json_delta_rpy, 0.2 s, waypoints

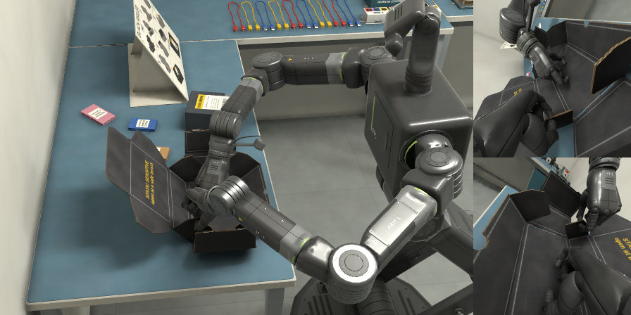R 503 -17 -1, 1 0 -100, 43 90 0, 29, tips 15 16 107, 16 78 107, 6 44 74, -10 40 66, -21 40 59. L 572 118 70, 44 2 -90, -4 100 0, 0, tips 17 -39 106, 19 -53 108, 7 -44 64, -9 -41 58, -21 -40 52. Base. Camera 615 1183 1175, -10 -76 -64, -99 12 1

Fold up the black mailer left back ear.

{"right": {"position": {"x": -0.7, "y": -2.4, "z": -17.6}, "rotation": {"roll": -0.1, "pitch": 0.6, "yaw": 0.3}, "grip": 0.28, "thumb": {"thumb_x": -1.9, "thumb_y": 1.4, "thumb_z": 2.2}, "index": {"index_x": 0.0, "index_y": -0.7, "index_z": 1.8}, "middle": {"middle_x": 0.0, "middle_y": 0.2, "middle_z": -0.3}, "ring": {"ring_x": -0.1, "ring_y": 0.0, "ring_z": -0.1}, "little": {"little_x": 0.3, "little_y": 0.0, "little_z": 0.0}}, "left": {"position": {"x": -25.4, "y": -0.6, "z": -11.7}, "rotation": {"roll": 0.1, "pitch": -3.2, "yaw": 0.0}, "thumb": {"thumb_x": 2.6, "thumb_y": -12.3, "thumb_z": -7.8}, "index": {"index_x": 2.9, "index_y": 12.1, "index_z": -7.9}, "middle": {"middle_x": 0.0, "middle_y": -1.0, "middle_z": -1.0}, "ring": {"ring_x": -1.0, "ring_y": -1.0, "ring_z": -1.0}, "little": {"little_x": 0.0, "little_y": -1.0, "little_z": -1.0}}}
